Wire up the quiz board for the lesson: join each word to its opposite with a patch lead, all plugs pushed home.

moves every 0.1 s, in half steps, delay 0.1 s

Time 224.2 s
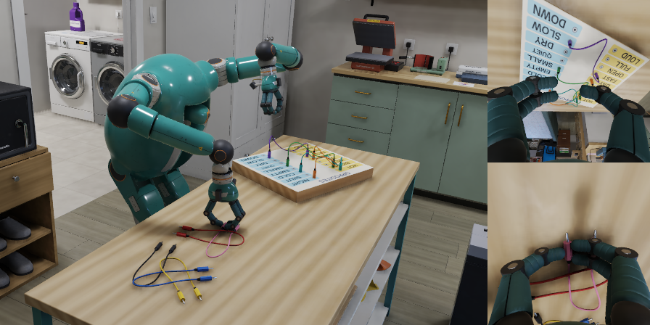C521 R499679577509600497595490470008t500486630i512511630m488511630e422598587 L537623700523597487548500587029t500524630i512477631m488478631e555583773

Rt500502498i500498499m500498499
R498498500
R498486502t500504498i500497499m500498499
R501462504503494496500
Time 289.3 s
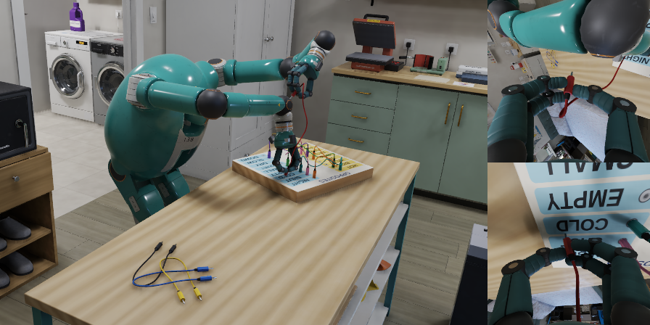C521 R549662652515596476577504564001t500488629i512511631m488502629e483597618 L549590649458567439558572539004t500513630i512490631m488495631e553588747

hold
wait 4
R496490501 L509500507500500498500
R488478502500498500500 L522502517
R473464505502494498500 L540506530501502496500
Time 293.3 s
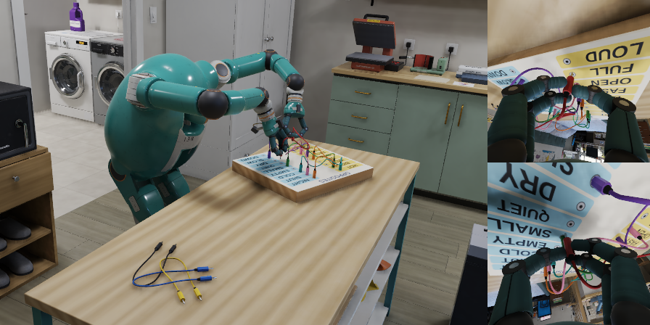C521 R546657686545589503533480592001t500489630i512511631m488502631e483597619 L560655731501589455594515531002t500512630i512490632m488497629e534593827

R499522504 L500524500507500509500
R503514510498500498500t500505497i500494498m500498498 L494516499505500507500
R504508517 L486508496
R506502519 L481502493
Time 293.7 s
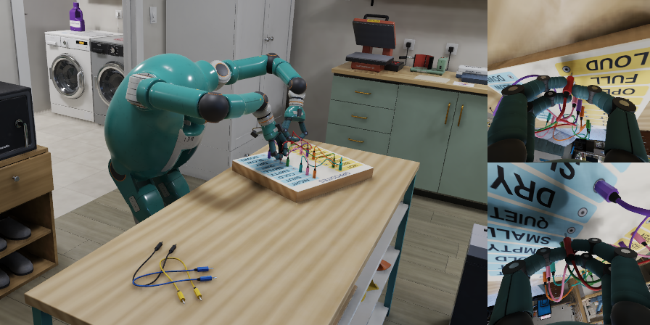C521 R546661687546589503533481593001t500489630i512511631m488502630e484600619 L560659731496591459593518532002t500512630i512490632m488497629e537597825

R505500511 L486500496
hold
L500500500
hold
Rt500506497i500493497m500498499
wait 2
R498502500502500500500i500492496 L500502498502500502500
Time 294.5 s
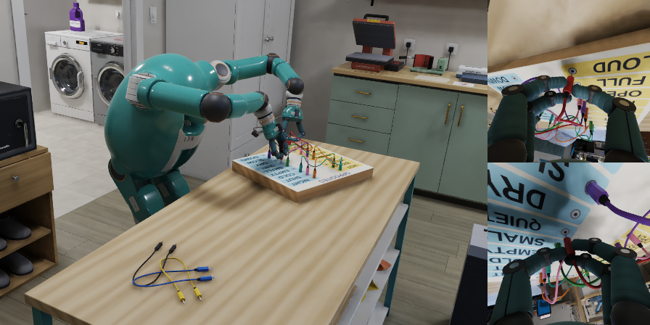C521 R547661689546589503533481593000t500489630i512511632m488501629e485600622 L557660730497591459593518532002t500512630i512490632m488497629e537597825

R498504502504500501500 L500504498506502503500
R500506502504500503500 L500506498
R500506500 L500506498504500501500
R500504500 L500506498
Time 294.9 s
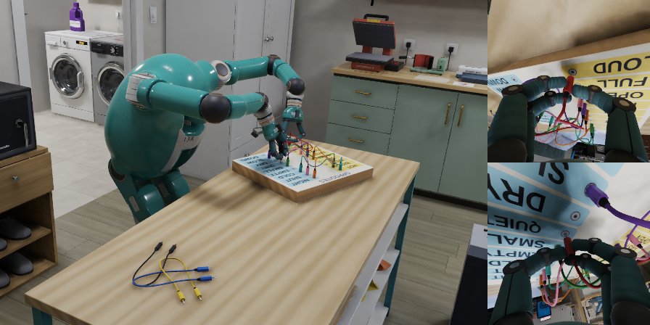C521 R546661690545589504533479592000t500489630i512511632m488500629e485601621 L557660730495592461593518532002t500512630i512490632m488497629e538598824

L500506498
hold
Rt500507496m500498499
Ri500491496
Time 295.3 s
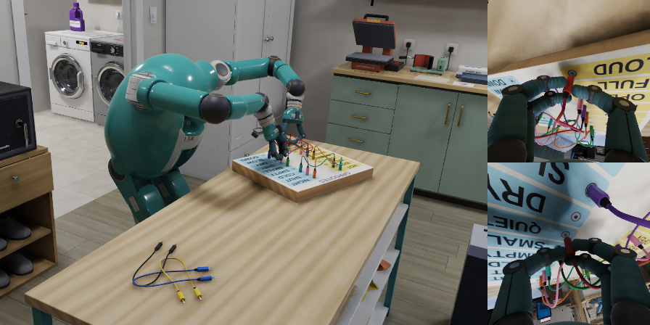C521 R546662690545589504533479592000t500489630i512511632m488500629e485601621 L557661730495592462593518532002t500512629i512489632m488497629e539599823

hold
hold
Rm500498499
L500502500
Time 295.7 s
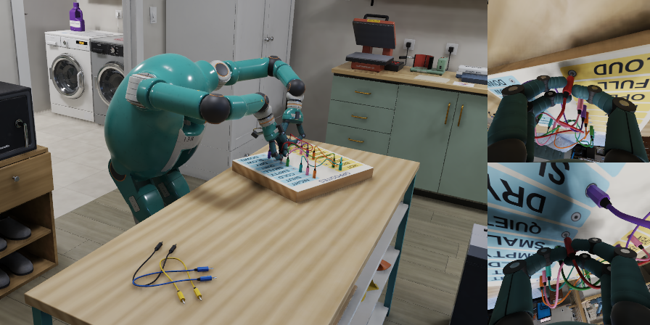C521 R546662690545589504533479592000t500489630i512512632m488500629e485601621 L557661730495593462593518532002t500512629i512489632m488497629e539599823

hold
R500496500
R500492500
R502492500501500504500
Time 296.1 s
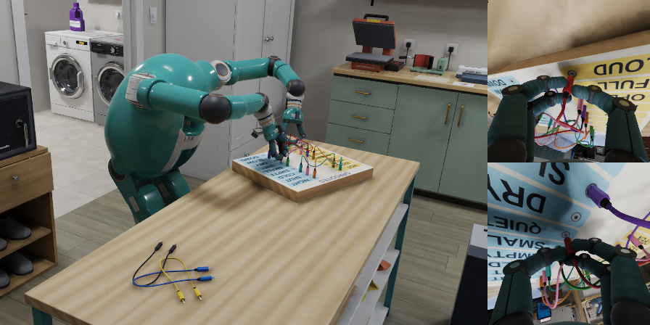C521 R546662690545589504533479592000t500489630i512512632m488499629e485601621 L557662730495592462593518532002t500512629i512489632m488497629e539599823

R504496499503498508500
R504500499503498510500
R502500498503500508500
R502500500501500506500
